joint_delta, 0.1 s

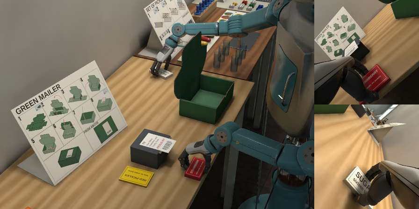R joints 37 48 -20 53 81 -57 -72, 534 -508 866, 14 -16 -98, 75 66 0, 50, tips 16 12 125, 21 77 125, 4 77 126. L joints 35 46 -52 103 41 -53 18, 478 199 865, 0 0 -100, -87 50 0, 54, tips 15 -9 125, 21 -78 125, 4 -78 125. Torso joints 372. Base. Camera 719 1347 1912, -7 -83 -55, -100 9 0

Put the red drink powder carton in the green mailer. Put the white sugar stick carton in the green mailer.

R496534505566495473557485t501520498i500487498m500493499 L519516513540520460511484t501482498i500512498m500505499 B500500500
